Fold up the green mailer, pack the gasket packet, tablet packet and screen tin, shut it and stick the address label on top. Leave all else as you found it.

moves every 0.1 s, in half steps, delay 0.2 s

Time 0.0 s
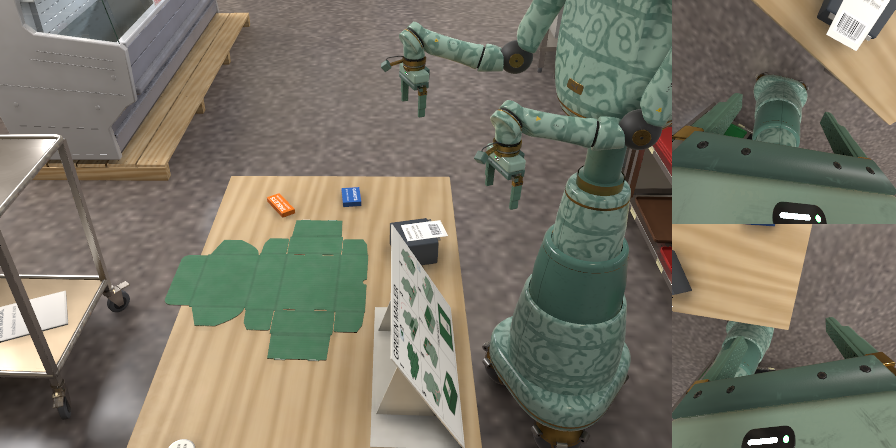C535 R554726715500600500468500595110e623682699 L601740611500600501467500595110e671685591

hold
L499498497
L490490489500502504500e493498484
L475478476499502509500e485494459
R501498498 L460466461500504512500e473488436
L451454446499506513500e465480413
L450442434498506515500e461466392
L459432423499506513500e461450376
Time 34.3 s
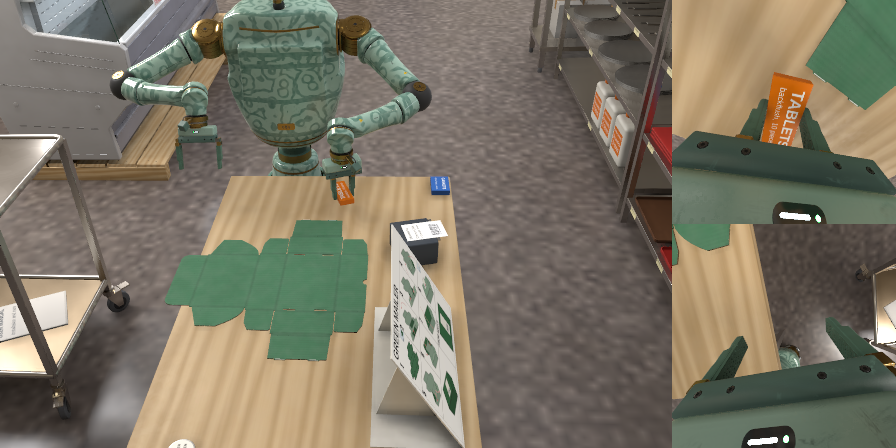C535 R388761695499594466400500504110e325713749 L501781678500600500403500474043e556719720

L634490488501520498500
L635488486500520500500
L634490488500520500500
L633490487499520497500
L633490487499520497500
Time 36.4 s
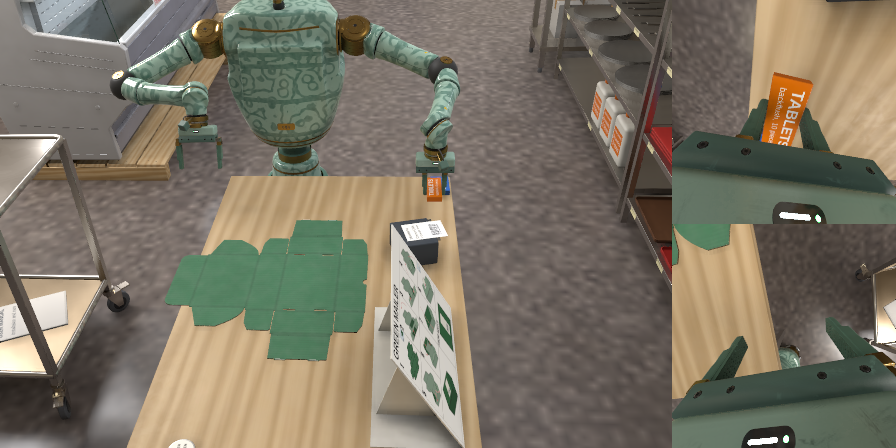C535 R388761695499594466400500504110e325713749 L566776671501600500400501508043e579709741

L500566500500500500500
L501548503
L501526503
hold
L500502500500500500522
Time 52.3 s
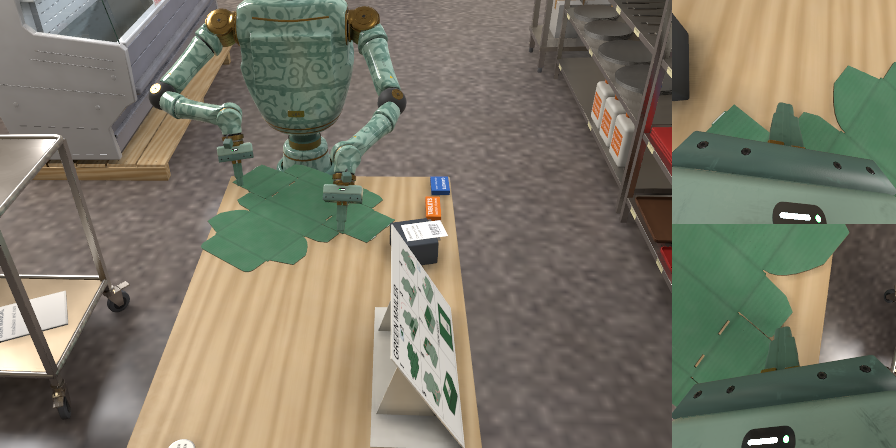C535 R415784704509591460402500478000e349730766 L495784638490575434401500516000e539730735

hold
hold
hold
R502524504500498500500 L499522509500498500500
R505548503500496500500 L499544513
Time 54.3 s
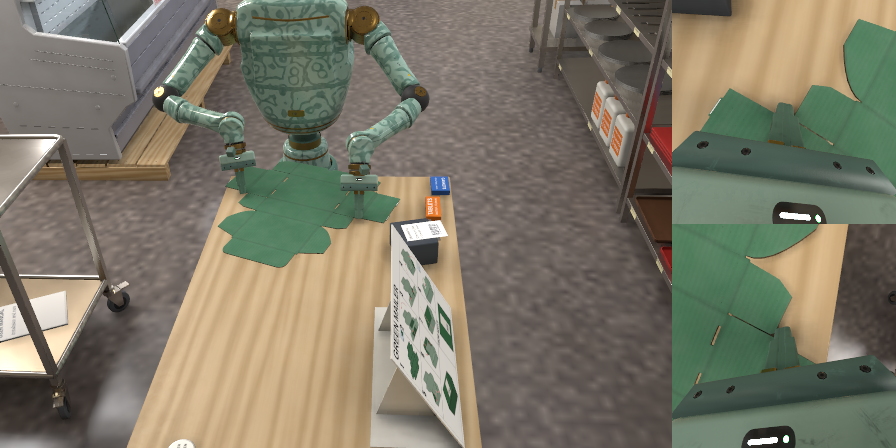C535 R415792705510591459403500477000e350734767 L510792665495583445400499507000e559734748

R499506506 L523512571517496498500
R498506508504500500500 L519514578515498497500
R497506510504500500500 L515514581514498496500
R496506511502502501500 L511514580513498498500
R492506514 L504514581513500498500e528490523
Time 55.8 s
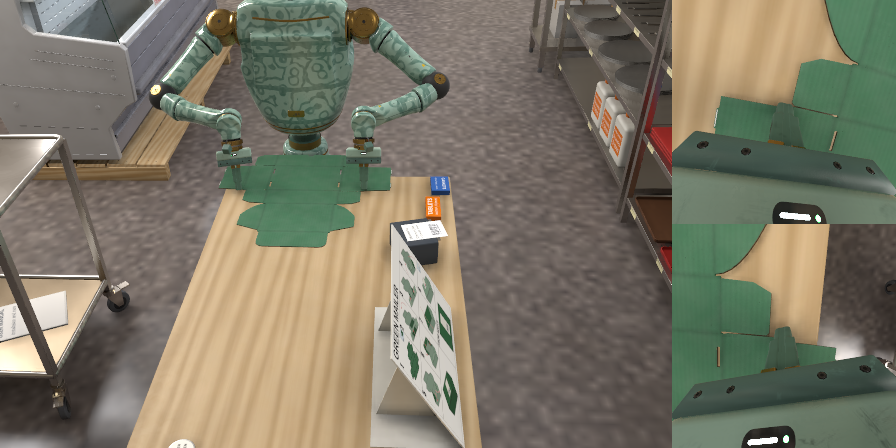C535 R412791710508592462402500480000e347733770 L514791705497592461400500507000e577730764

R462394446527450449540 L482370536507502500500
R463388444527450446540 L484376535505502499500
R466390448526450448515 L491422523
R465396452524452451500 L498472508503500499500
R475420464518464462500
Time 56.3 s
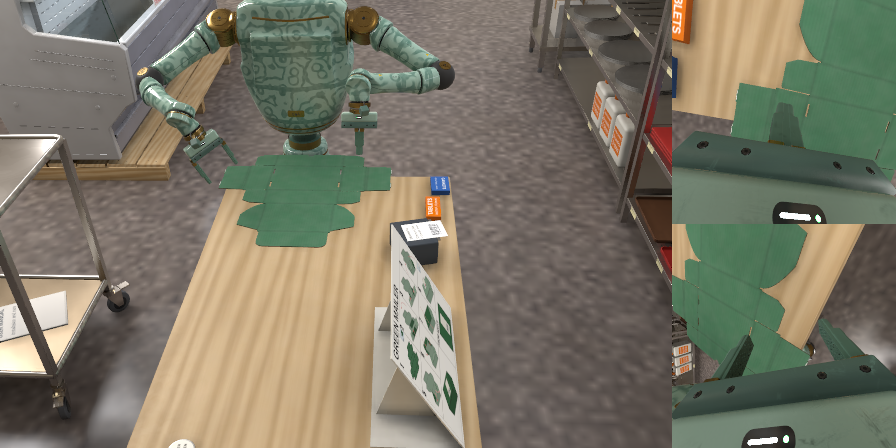C535 R403766698552585494425543450096e340718767 L511761712497593464400500509000e580719759

R489460482507482481500
R499490497
hold
hold
B496501501
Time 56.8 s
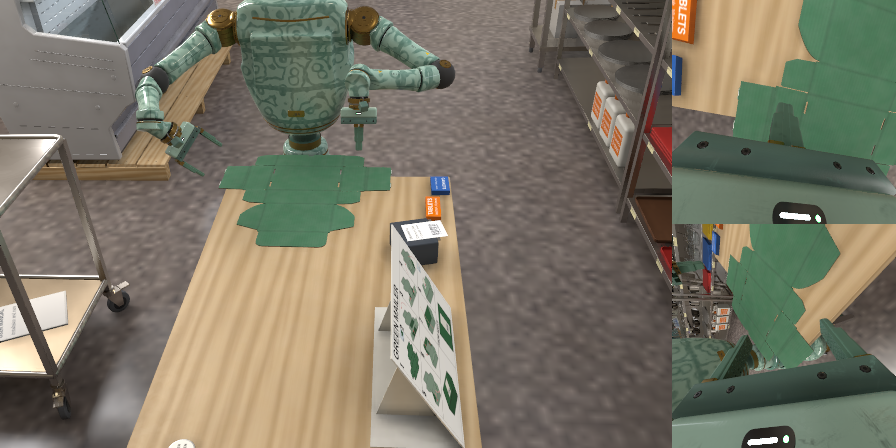C535 R398752692569571514448562441096e348713755 L511760712497594466400500508000e580718758

B483503502
B469505504
B460506506
B460506506
B468505505
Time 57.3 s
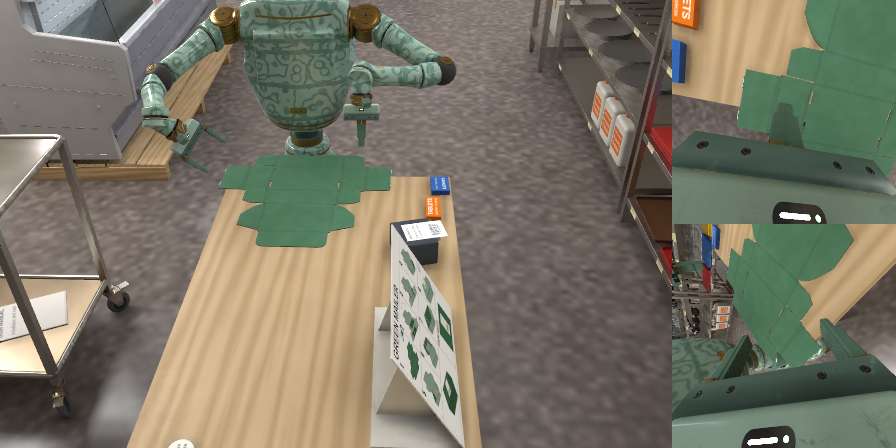C535 R402752700569571515449562441096e350713761 L514760722497594466400500507000e582718765

B483503503
hold
hold
L500500500
hold
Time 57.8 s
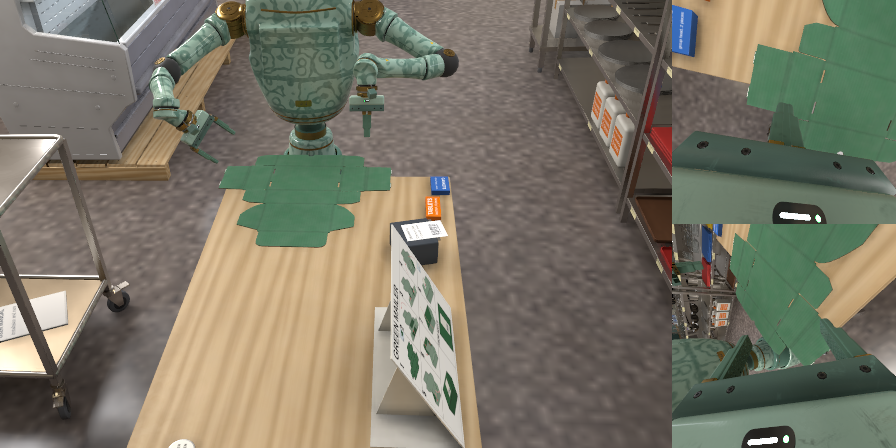C535 R406753710569571516449562440096e354713773 L518760733498594466400500506000e586718780

hold
hold
L541518473483526490540
L584536452465552480540
L596542463457564475540
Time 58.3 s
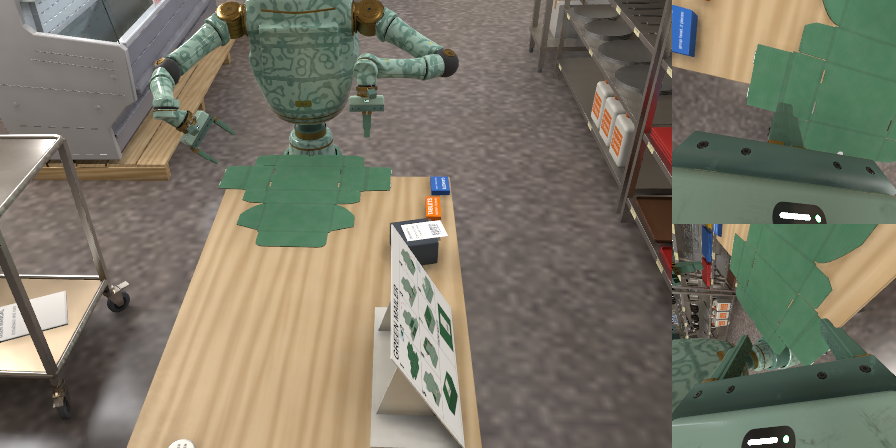C535 R406753710569571516449562440096e354713773 L519760733497593464400500509000e586718780

L584540487454564476540
L558536515454564476540
L536534537457562475532
L506534552460560477500
L481536565462558478500
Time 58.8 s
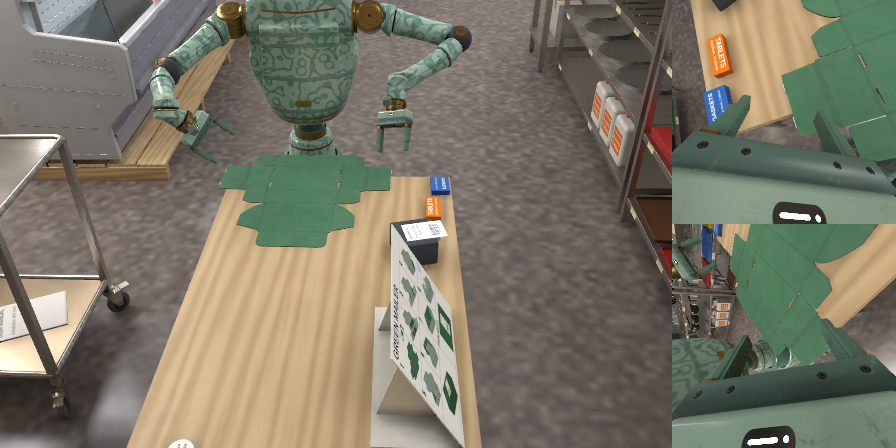C535 R406752711569571516449562440096e354713773 L540772728487574434423534554103e600706804

L448538574464556479500
L419536580465556480500
L401534579464554482500
L392532574464552482500
L386534568464552482500e472584500
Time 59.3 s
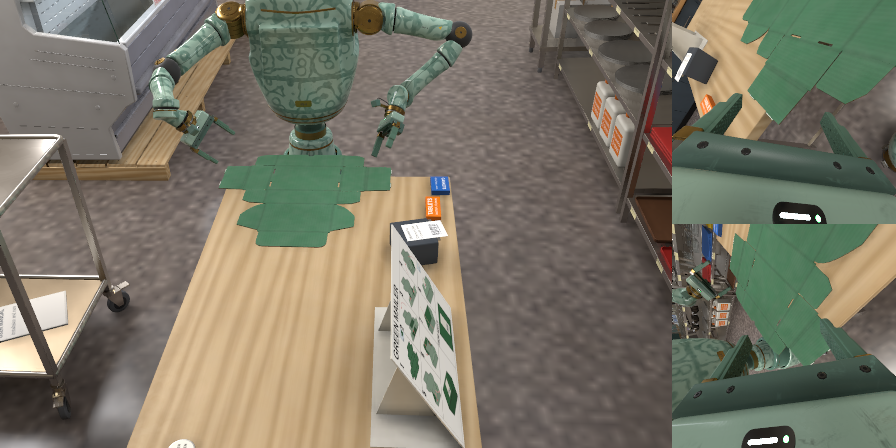C535 R406752711569571516449562440096e354713773 L528782747462555425467567566110e601705812

L385534563465552480500
L414524545474538485500
L460510521488518493500
hold
hold
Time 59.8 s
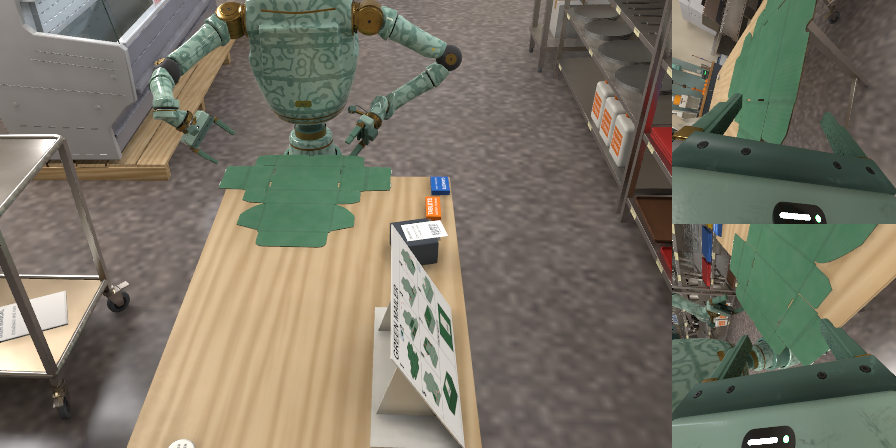C535 R406752710569571516449562440096e354713773 L501790763440542432504586550110e594726813

hold
hold
hold
L503498499
hold
hold
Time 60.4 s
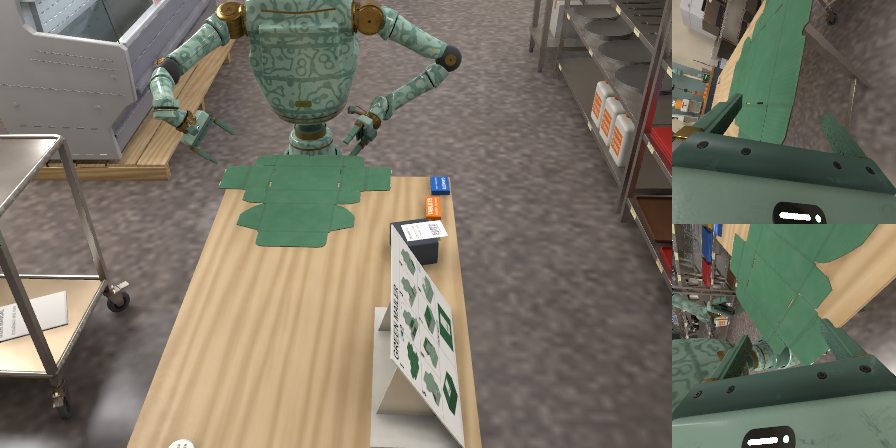C535 R406752711569571516449562440096e354713773 L501790763439542433505587550110e594727812

L498500496
R499500502 L478500474
R497500501500502500500 L460498449
L451498437
L452498440
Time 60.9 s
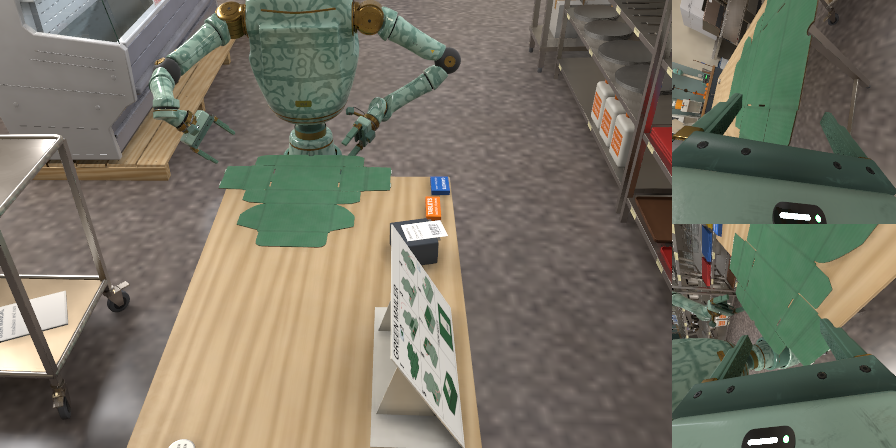C535 R406752711569571516449562440096e354713773 L498790759439542432505587550110e593728811

L464500458
L479498476
L492498491
hold
hold
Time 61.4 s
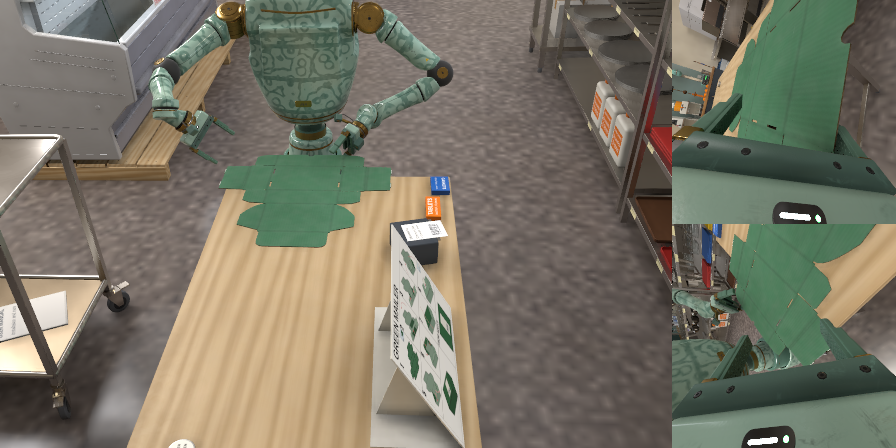C535 R406753711569571515449562441096e353713773 L489789747439542433505587550110e586736803

hold
hold
L501500503
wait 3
L500500500500500500460
L500500500500500500460
L499498502500500500460
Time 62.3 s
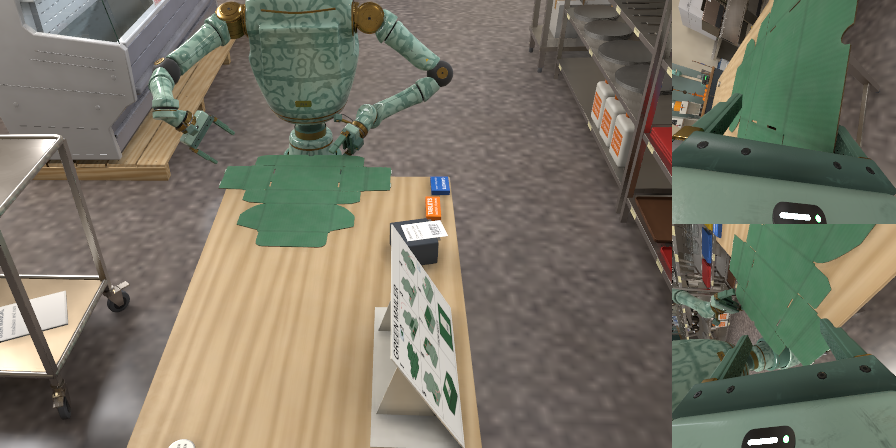C535 R406753711569571515449562441096e353713773 L489790747439542433505587550110e585736803

L499498502500500500460
L500498500500500500460
L500500500500500500470
hold
L501502503502500501500
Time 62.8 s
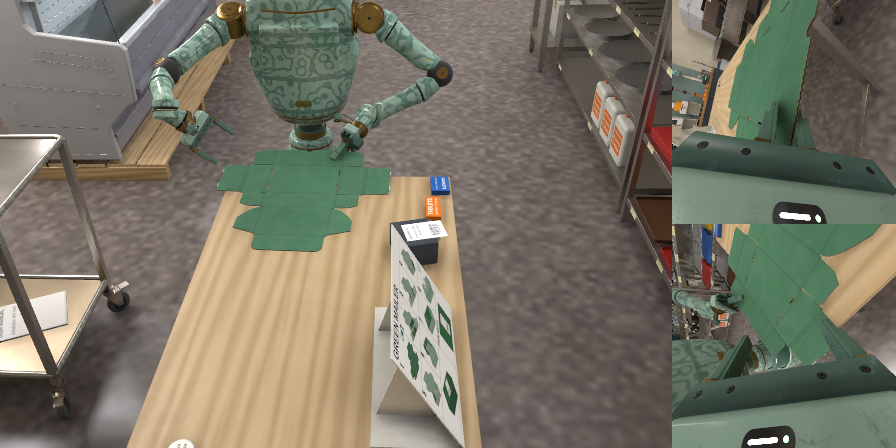C535 R406753711569571515449562441096e353713773 L488789747439542432505587550014e585736803

hold
hold
hold
hold
L492500507
L473500514503498499500e484514491
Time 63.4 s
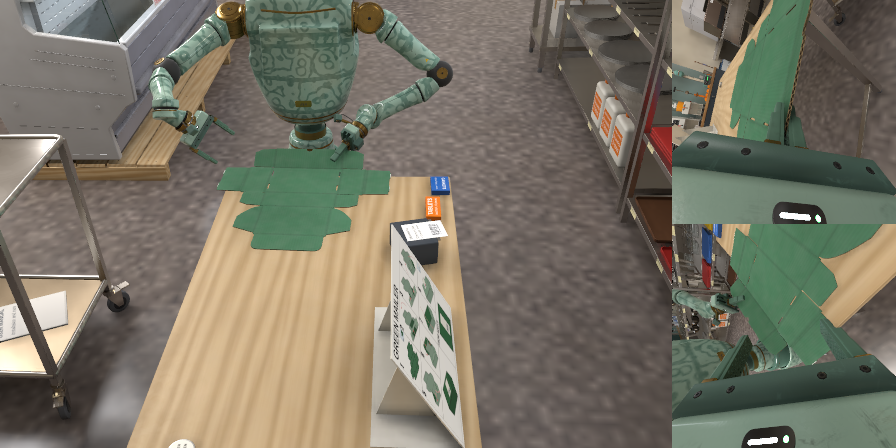C535 R406753711569571515449562441096e353713773 L489789747439541432505587549003e585737803

L467508518495498501500e475530499
L474520513480500502500e472538521
L484530507470500503500e468542530
L489542503468500502500
L488548497478502501500
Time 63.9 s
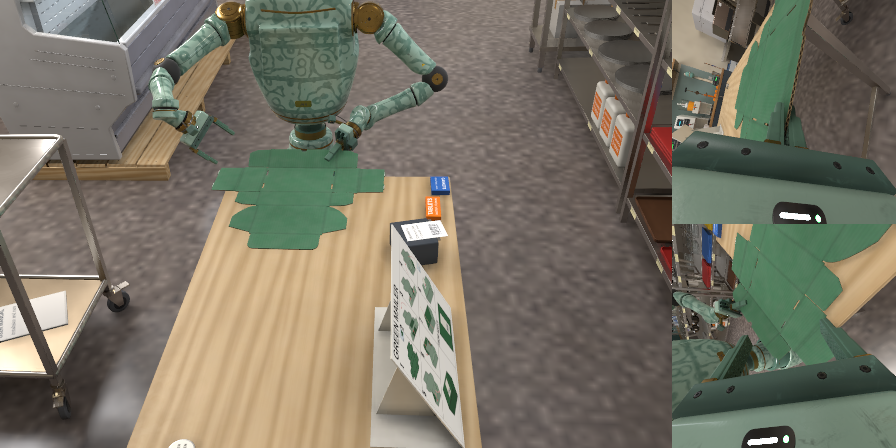C535 R406753711569571515449562441096e354713773 L483791749440534427503591541003e581743805

L486550492
L489540487518500497500
L496518486541500496500e508492493
R500500500 L501498487555500497500e523476481
L500488488557500498500
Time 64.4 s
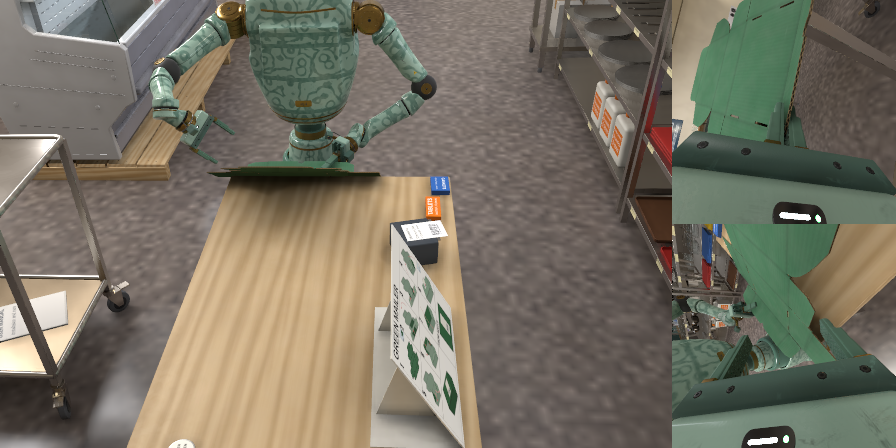C535 R406753711569571515449562441096e354713773 L480800748440522423502597526003e572751808

L498486487557500498500
L499488486559502498500
L497490485564502498500
L498490483567502497500
L498492483567502497500
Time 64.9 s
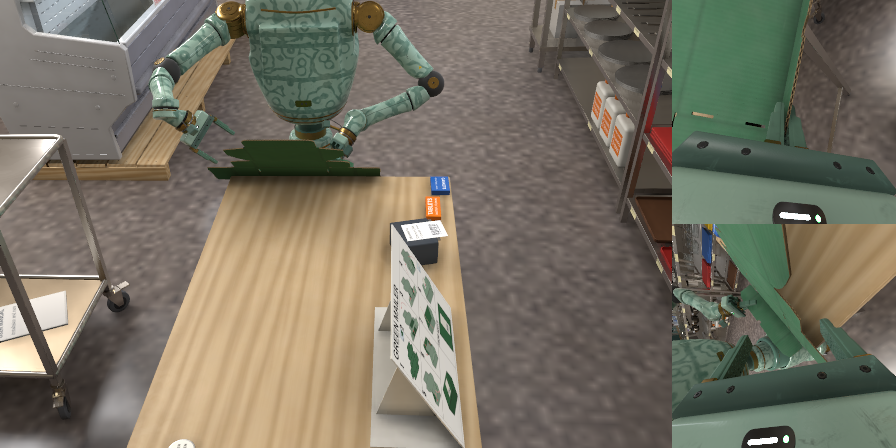C535 R406753711569571515449562441096e353713773 L480798746442560444505571571003e578741794

L500494479565500496500
L500494479562500497500
L500494477559500498500
L499492478551500500500
L497492485528500500500
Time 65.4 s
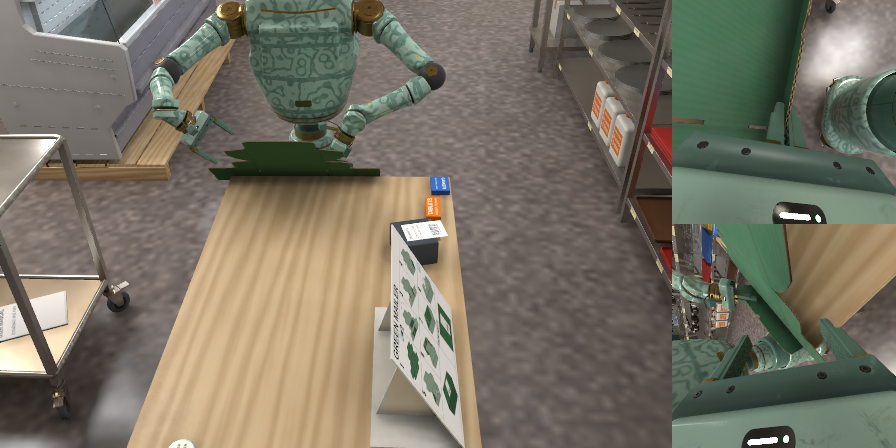C535 R406753711569571515449562441096e353713773 L479797743446583490507517598003e573723769

hold
L500500488499500502500
L501500491492500502500e507510511
L501502498468500502500e524520530
L501502505446500505500e538540554
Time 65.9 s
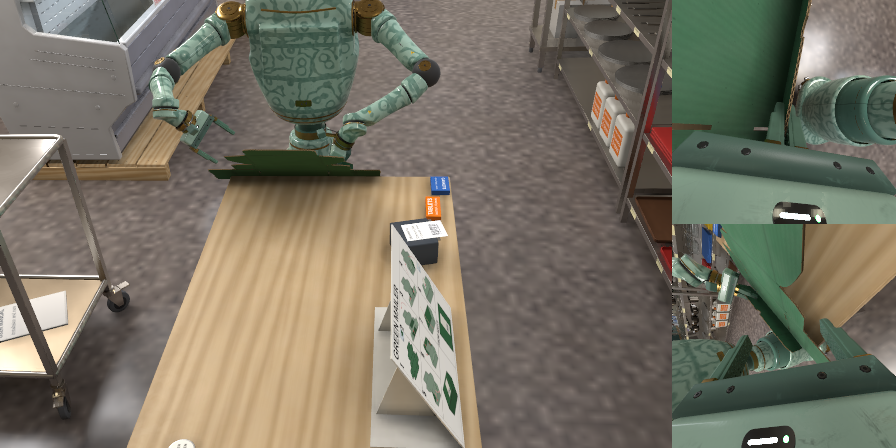C535 R406752711569571515449562441096e354713773 L479796742447584510507493599003e568718762

L500500512436500507500e539568583
L500500512433500507500e533586607
L501502510430498508500e521582614
L504506509429498507500
L502506508432500505500e497566616
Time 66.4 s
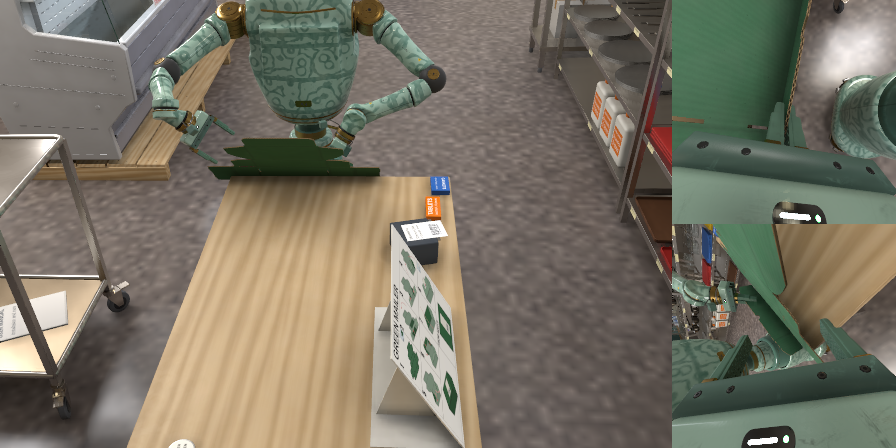C535 R406753711569571515449562441096e353713773 L479797744444578473507537593003e576732779

L500506507440500504500e484564623
L499506506443500506500e467564636
L502510508451500504500e456554634
L506510506472500500500e469530586
L505504503491498499500e486510531
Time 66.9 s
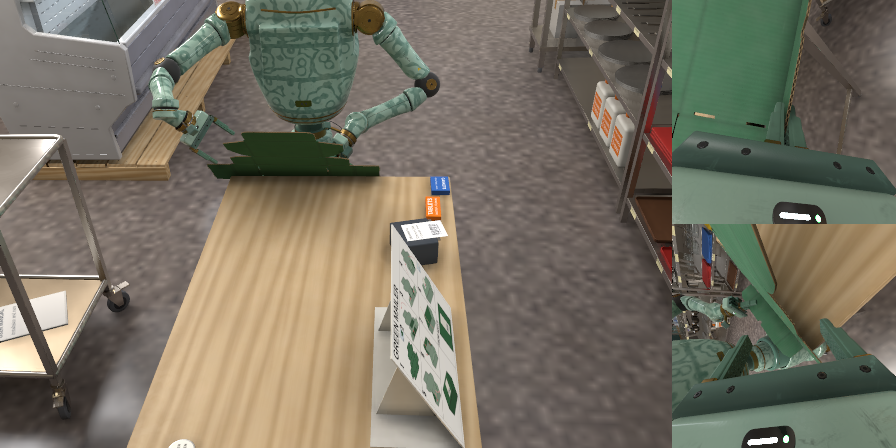C535 R406753711569571515449562441096e354713773 L479799746440546435503583556003e574750812

hold
hold
R520514517496500500500
R542532531491502499500
R550544529
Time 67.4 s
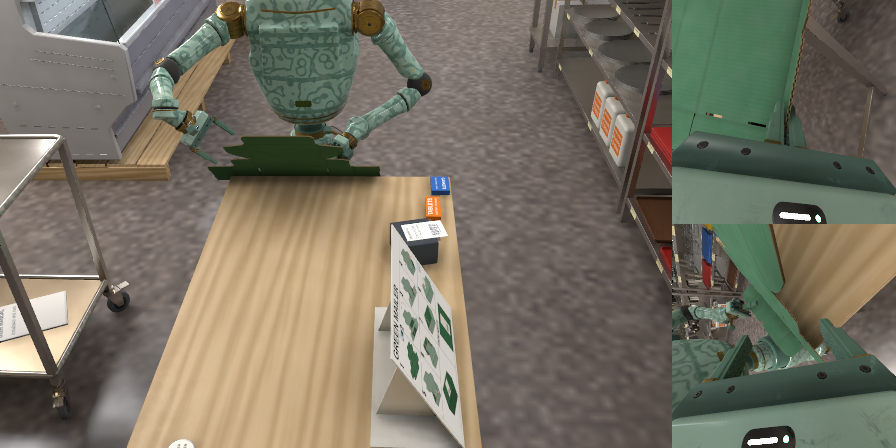C535 R406753711569571515449562441096e353713773 L480800748441538429503589545003e570754823

R548546517497500498500
R540538507
R526524503500500500460
R511512502500500500460
R503504502500500500460
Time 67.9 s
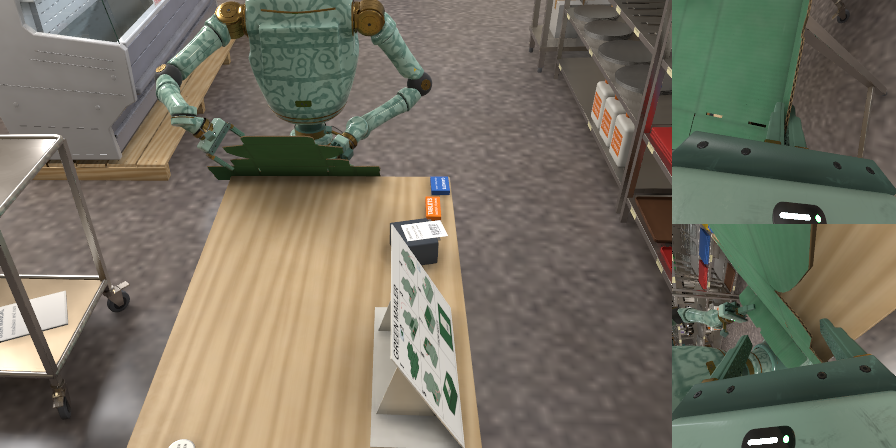C535 R417763716569571512449560438096e353721777 L480800748441538429503589545003e570754823

R502500501500500500460
R500500500500500500462
L500500500
hold
hold
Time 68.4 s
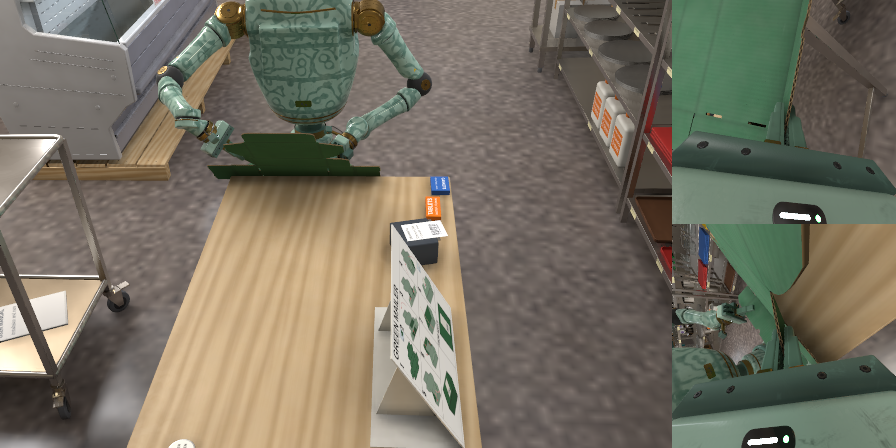C535 R419765716569571512449560438003e354722777 L479800748441538429503589545003e570754823

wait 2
R498500499497500501500 L501498498503500499500
R500510493485500503500 L500486500522500499500
R499524486470502503500 L501474503540500498500
R498532483461500503500 L500468504549500499537e539448398
R497544485455492502500 L502466501556500500500e529442394
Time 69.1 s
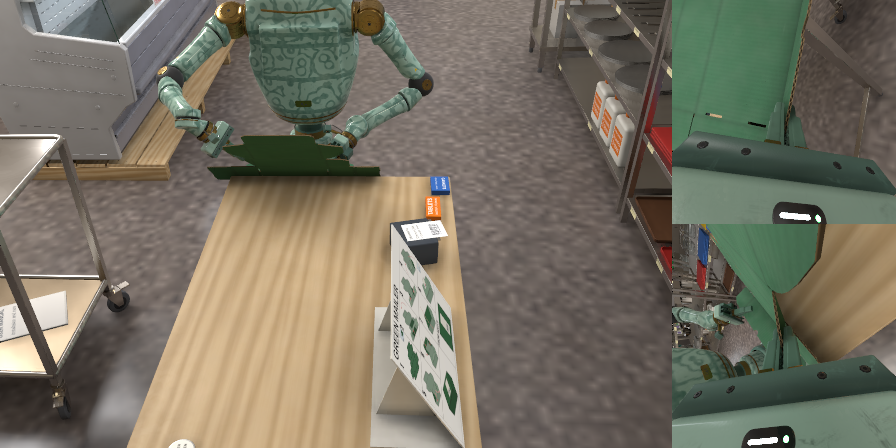C535 R419766716569572508449557435002e354723778 L479799748441543432504586551003e573752817

R497554485449486500500 L507462500561500499500
R497558489447484499500 L537464496563502495500
R498556496449482500500 L568464491563502495500
R498548503445476503500 L586466488550500497500
R498530511429468507500 L593474492526500499500
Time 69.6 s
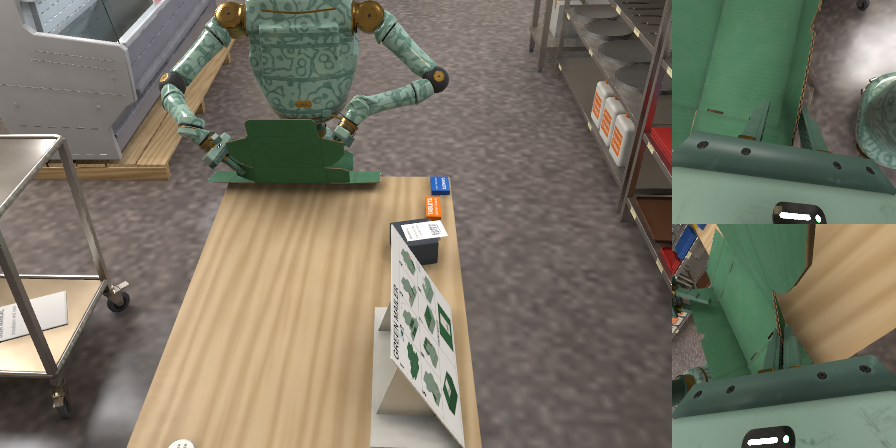C535 R418778712570569485455526414002e353732787 L483790748443574463506548587040e582735791

R498514515417462512500 L596486498
R500508516415460518500 L598490499
R502508513419462524500 L580492498
R503508511420464530500 L540496498
R501506510436474527500
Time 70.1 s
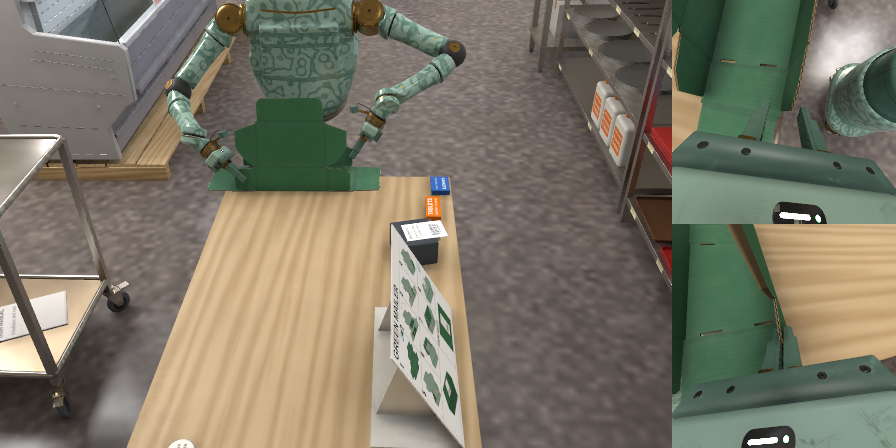C535 R418785714574557464484463408002e353743801 L508784746444581481506527596040e595713794

R501504505468486516500
hold
hold
R499500497518504497500
R499496490557514485500
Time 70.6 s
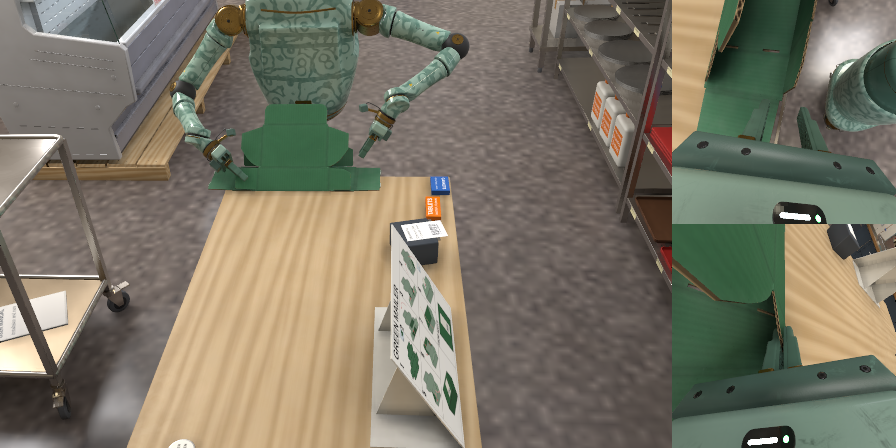C535 R418786716573552455510427433002e355747808 L513783745444581481507527596040e597710796

R498492483588524480500
R498492480599530481500
R496494479598530487500 L500500500500500500460
R497496477596526494500
R499498481575520498538 L499500506508492502500
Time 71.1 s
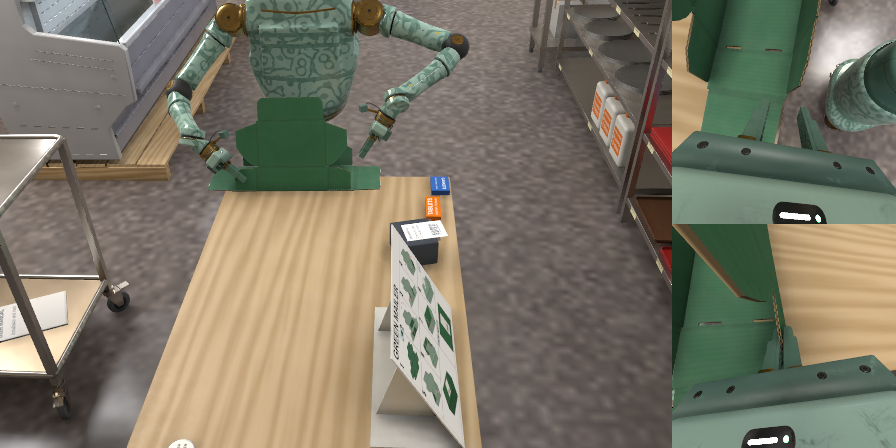C535 R418784713575561476489475404002e355741794 L513784745444581481507527596040e597710796

R501500491537510501500 L495500516524476507500
R479482500 L490500524536464509500
R436444502 L488500528539460509500
R424428511503512506540 L488502528539462509500
R458444536514534520540e419452552 L489502526538464510500
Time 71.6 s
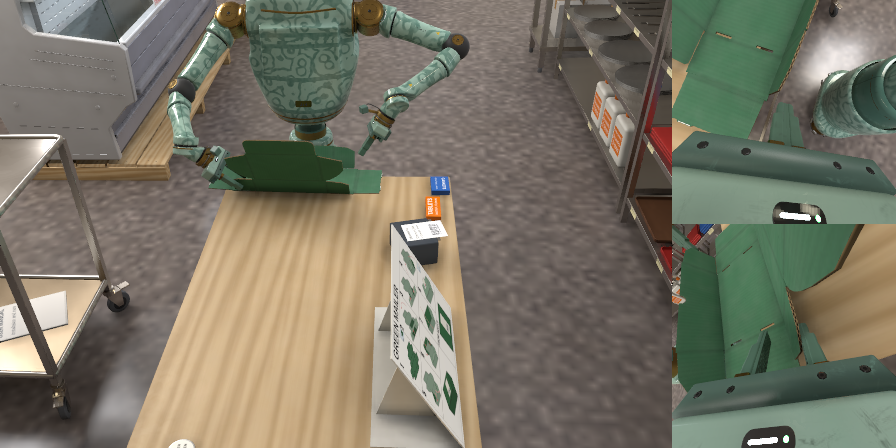C535 R416783709576565500476528407040e361733779 L512784748444581485490512599000e597710797

R500466556522550529540 L490502524536464509500
R538478550525558533500 L491502523536462509500
R561486534524562535500 L488502521539460509500
R576490521525564536500 L485500517541460510500
R582492518527564537500 L483500513541460510500
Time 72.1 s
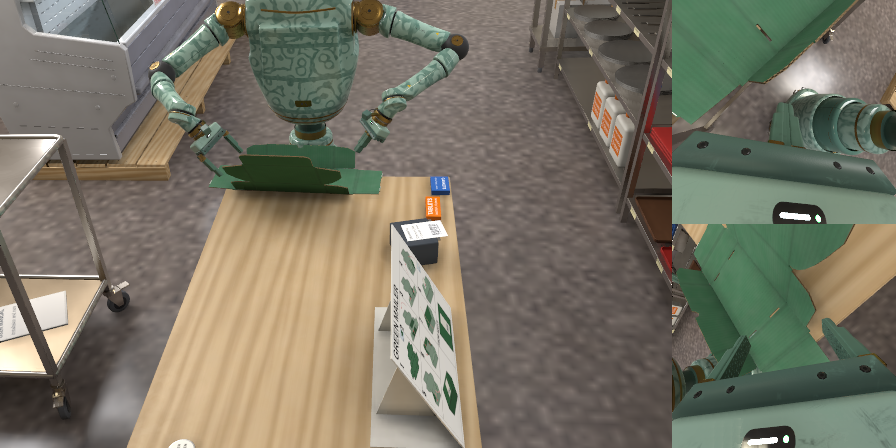C535 R409770718559580486441531425110e344721789 L509784755441580493456476587000e596711797

R582492518527564537500 L481500510541460510500
R581494520525566536500 L479498504538460510500
R578500520525564536500 L475498499538460510500
R576516517523556532500 L474498497541460510500
R574552508514534520500 L473498496541460510500
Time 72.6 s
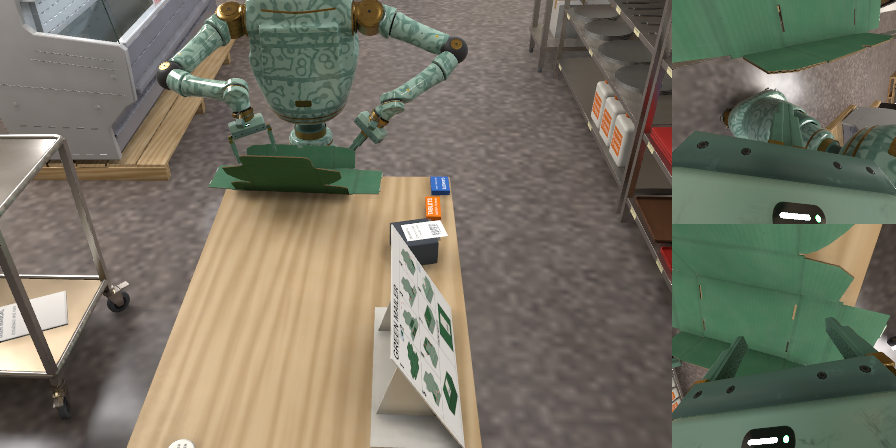C535 R431768723518597485403515480110e359715769 L504784758435576499433444549000e595713796

R563584502 L475496495534464508500
R537594503 L485496498520480505500
R512586503
R502562501
R497538501
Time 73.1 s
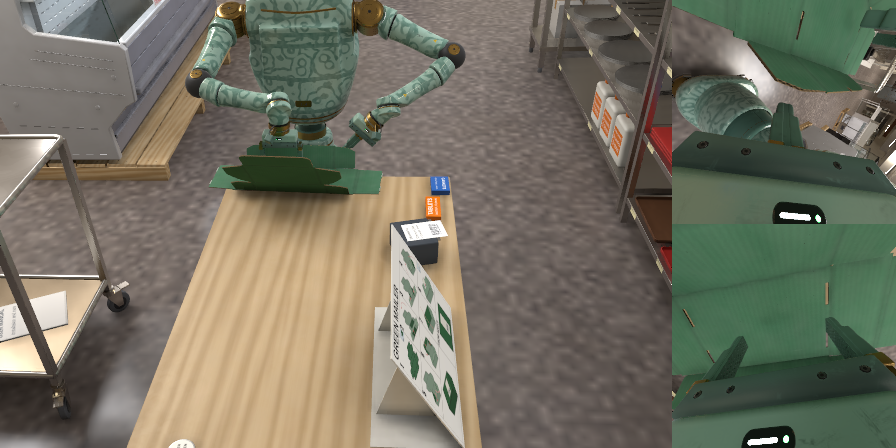C535 R448784725498600494400499508110e384719759 L498784757429571501429430506000e593716793

R497518501
hold
hold
L498500499500498500500
L500500500
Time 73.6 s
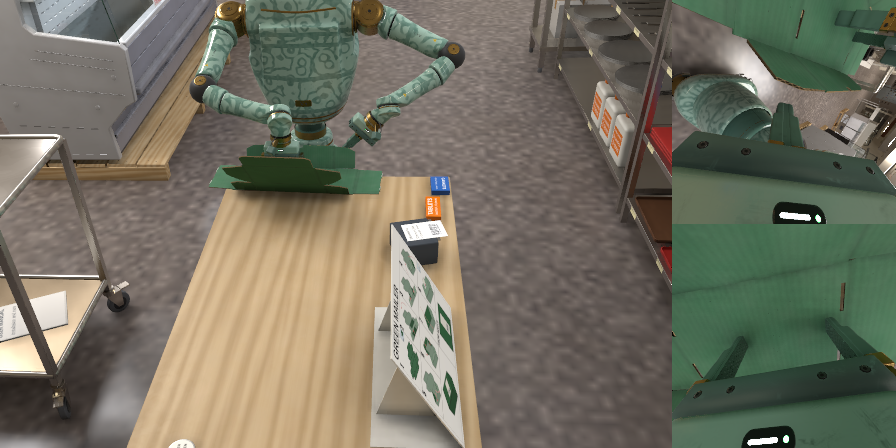C535 R448792725500600493400500507110e385724760 L498784757429571501429429506000e593716793

hold
L502500492500502500500
L511500469500504500500
L521500448500506500500
L525500438500506500500
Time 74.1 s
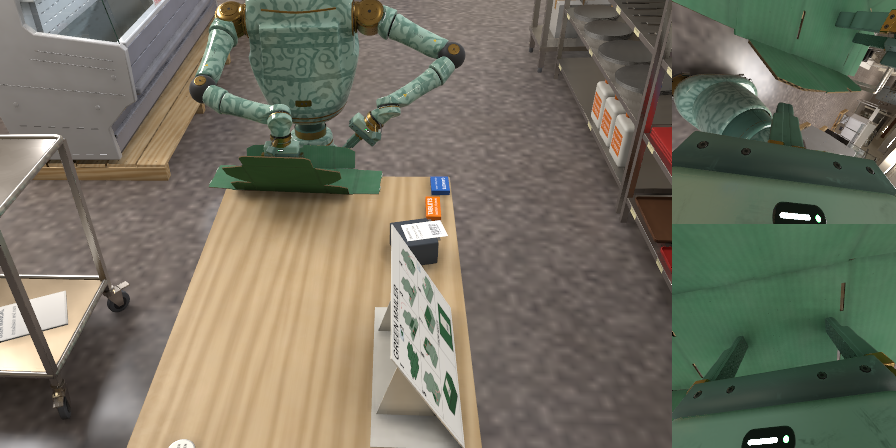C535 R448792725500600493400500507110e385724760 L499784756429571500429429506000e593716793

L517498436500506500500
L487490435500504500500e472510456
L452482435e460514442
L428486437e448520435
L417496447e441524438
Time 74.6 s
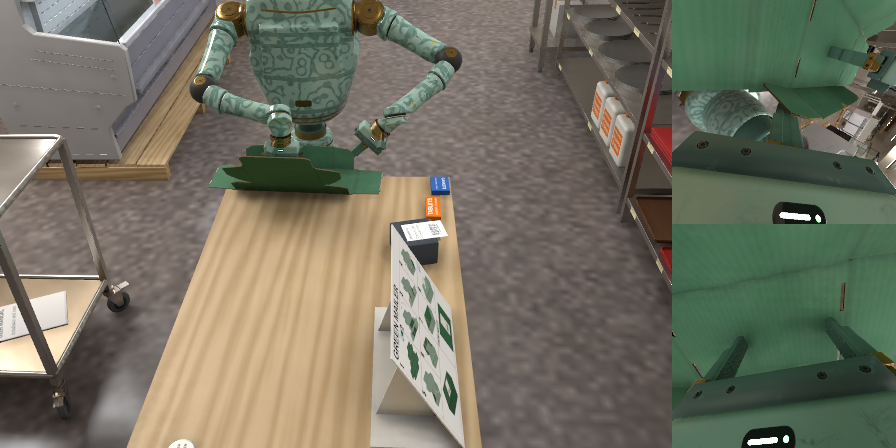C535 R448792725500600493400500507110e385724761 L502783741429570504430429509000e589718786

L419510480e450524455
L422518515
L428510539
L440500548
L467498532
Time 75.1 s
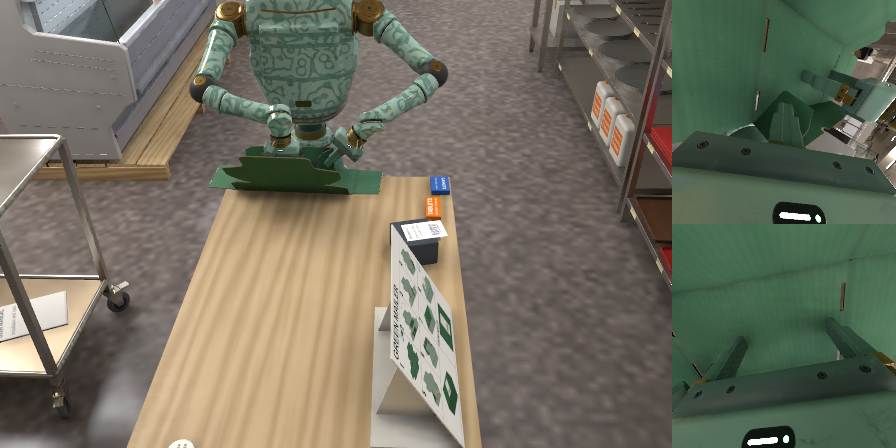C535 R448792725500600493400500507110e385724760 L481784732430571505430429509000e575724772

hold
L500500500
L506496497
L531480486
L556458475499498502500
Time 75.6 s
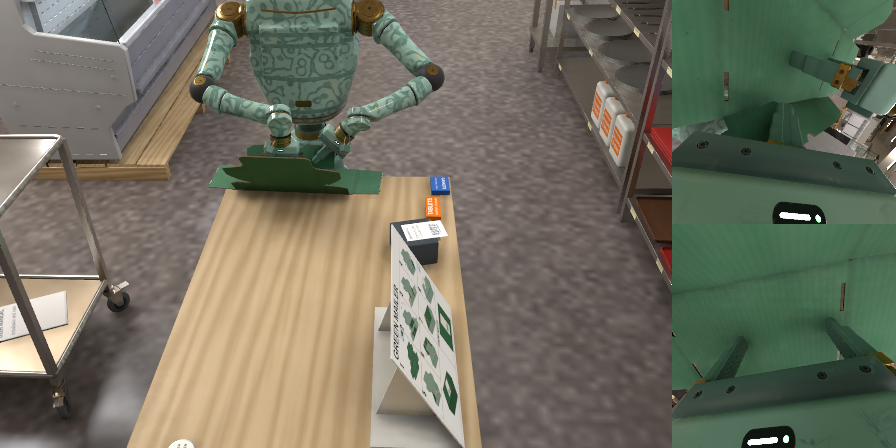C535 R448792725500600493400500507110e385724760 L473784739429571504430429509000e573726771

L560432472495494501500
L555426465488488500500
L551468432486486501500
L552516403486486501500
L549540392487488502500
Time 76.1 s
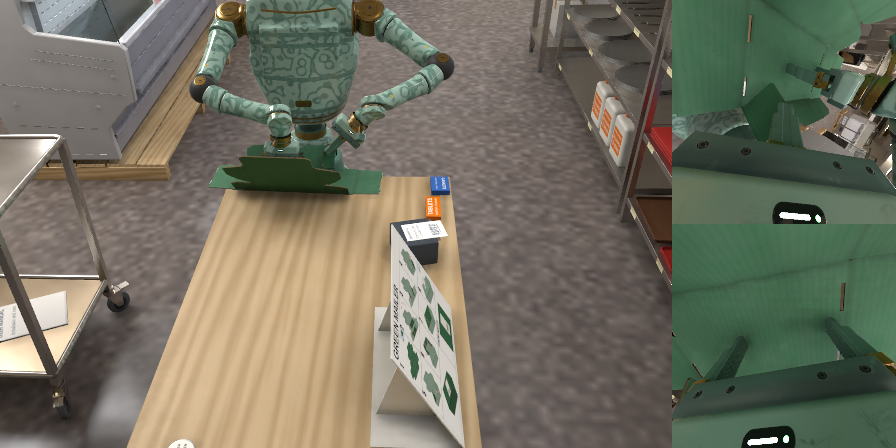C535 R448792725500600493400500507110e385724760 L486771733429570497430429509000e583717775

L547546391487488502500
L548548394486486501500
L550548395486484501500
L548548394486486501500
L536546403488488500500
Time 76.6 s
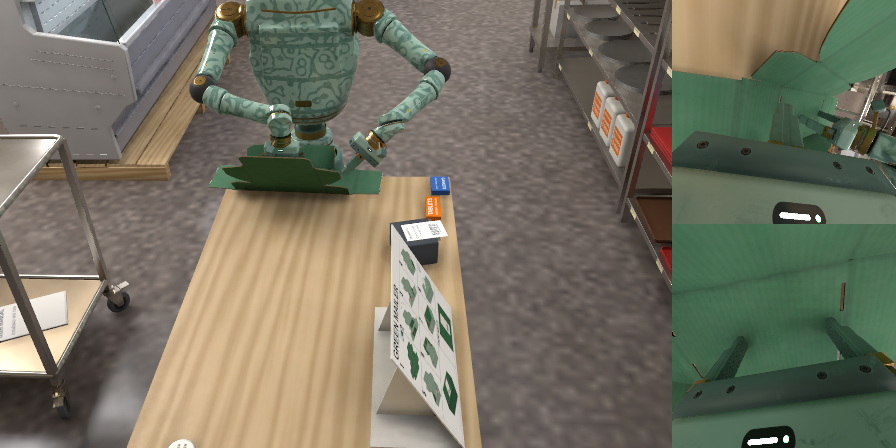C535 R448792725500600493400500507110e385724760 L499779705429568480430429510000e578723773

L493534440493490500500
L454518487e472506484
L459490534e521486508
L476464565501502498500
L469458577514516496500
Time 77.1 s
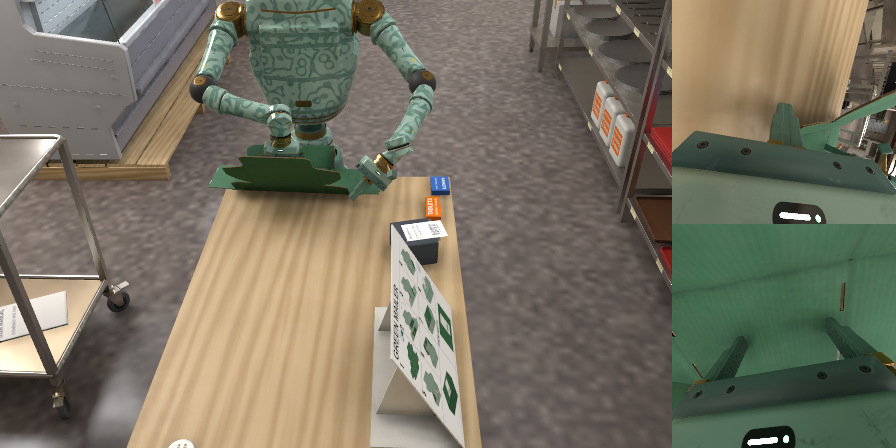C535 R448792725500600493400500507110e385724760 L502789687430565469430429509000e566729767

L446464573524524495500
L434478550518518497500
L427496534
L420516534
L418526533503502499500
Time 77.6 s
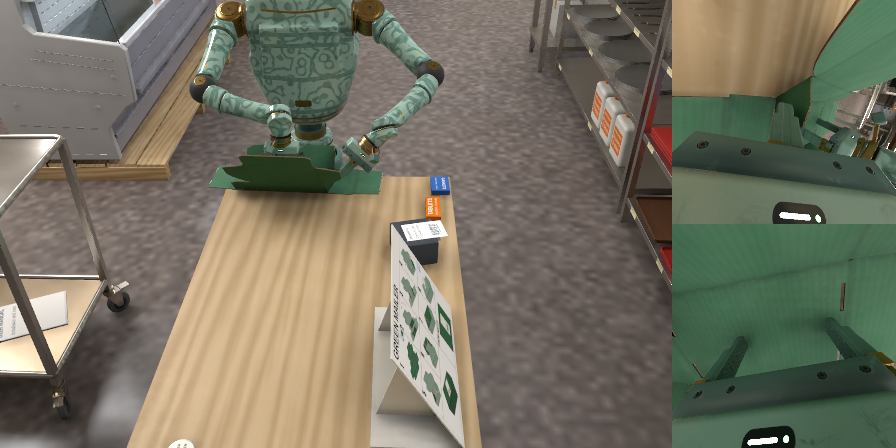C535 R448792725500600493400500507110e385724760 L491780703430569484429430509000e572723768

L420522511508508498500
L430510485512512495500
L459502483509508496500
L487500495
hold
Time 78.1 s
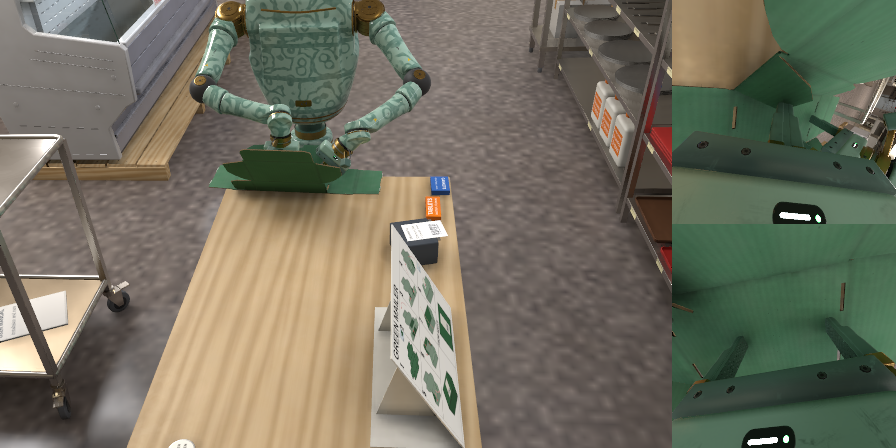C535 R448792725500600493400500507110e385724760 L470784707431571492428431510000e559726760

L507496500499498502500
L534482497494494503500e540486514
L554466495494486506500
L540464498526476511500
L514468504562470517500
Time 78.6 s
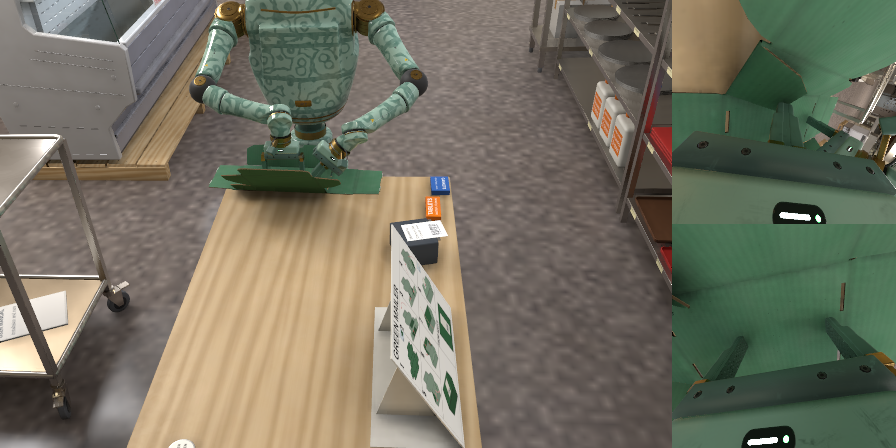C535 R448792725500600493400500507110e385724760 L471782706430571491428431509000e560725760

L500468504577470519500
L499466506579470519500
L499466509581470520500
L499466509578468520540e488512497
L501468510578468520540e488532512
